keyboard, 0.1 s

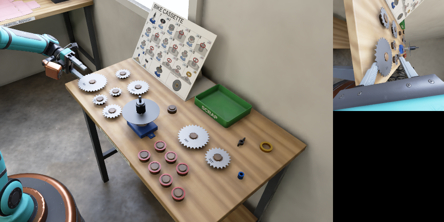R -379 743 1038, 79 35 -51, 29 -94 -18, 60. Base. Camera 789, 0 69 73, 100 0 0

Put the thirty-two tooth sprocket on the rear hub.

> x1
